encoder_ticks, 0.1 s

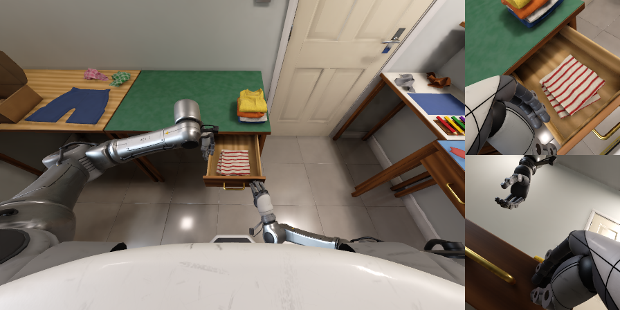R joints 5 33 -72 77 -110 -69 144, 425 -100 732, 87 24 -42, 41 11 91, 5, tips 17 40 134, 25 62 135, 7 61 135, -11 61 131. L joints 44 43 -58 126 51 -93 72, 496 105 903, -43 0 -90, -89 16 42, 31, tips 15 -27 134, 25 -74 135, 7 -74 135, -11 -74 132. Torso joints 772. Base. Head 0 56. Camera 125 0 1459, 56 0 -83, 0 -100 0
2103,2423,1229,2926,794,1257,3684,5,17,40,134,25,62,135,7,61,135,-11,61,131,2549,2535,1392,3480,2628,985,2866,31,15,-27,134,25,-74,135,7,-74,135,-11,-74,132,772,0,0,2048,2050,2686

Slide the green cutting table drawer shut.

2116,2420,1233,2917,801,1266,3690,5,17,40,134,25,62,135,7,62,135,-11,62,132,2549,2535,1392,3479,2628,985,2865,31,15,-27,134,25,-75,135,6,-75,135,-11,-74,132,772,0,0,2048,2050,2686
